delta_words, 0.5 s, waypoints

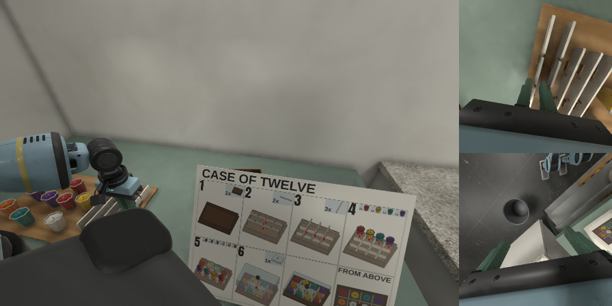R 384 335 -114, -1 100 0, -74 -1 67, 110. L -316 486 388, 1 100 -1, -98 1 21, 17. Base. Head 42 35. Camera 524, 0 57 82, 100 0 0

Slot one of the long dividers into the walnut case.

L right 0 tipright 1 close 17 B500500500
